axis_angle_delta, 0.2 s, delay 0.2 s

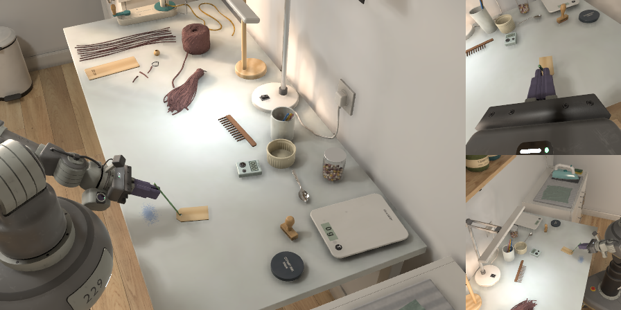R 119 319 105, 73 44 -52, 52 -85 0, 3. Camera 710 -461 1127, -30 66 -68, 92 39 -2

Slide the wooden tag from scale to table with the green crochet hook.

position: -0.2 0.2 1.6; gripper: 0.0
